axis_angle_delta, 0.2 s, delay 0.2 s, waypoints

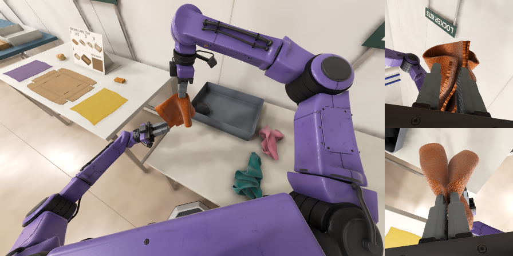R 523 -54 1160, 0 13 -99, -100 1 0, 7. L 506 36 986, 0 -97 24, 100 0 0, 25. Base. Head -11 54. Camera 122 -14 1489, 57 -12 -81, -20 -98 0

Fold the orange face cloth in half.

right position: 0.0 0.0 0.0; rotation: 0.56 -0.31 0.77 0.1; gripper: 0.7
left position: 0.1 -2.4 0.5; rotation: 0.99 0.17 0.01 0.3; gripper: 2.0
base: 0.0 0.0 0.0
head: 0.1 0.0
